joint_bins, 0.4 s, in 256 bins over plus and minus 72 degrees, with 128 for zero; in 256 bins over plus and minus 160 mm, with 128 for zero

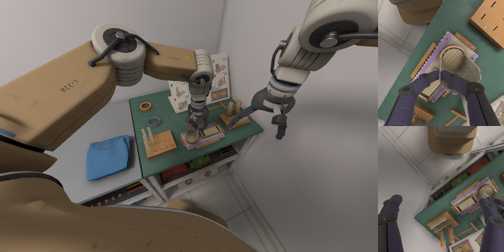R joints 125 3 -111 86 -74 35 82, 399 -94 267, 0 0 -100, 0 100 0, 126, tips 0 -74 146, 0 74 147. L joints 101 -1 -119 63 -66 23 56, 467 107 114, -1 -4 -100, 18 98 -4, 0, tips 0 6 146, 0 -8 146. Torso joints 522. Base. Head 19 50. Camera 94 25 587, 61 21 -77, 32 -95 0

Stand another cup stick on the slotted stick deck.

128 128 128 128 128 128 128 255 128 128 128 128 128 128 133 128 124 131 131 133 129 17 128 139 130 128 115 131 128 128 128 128 128 128
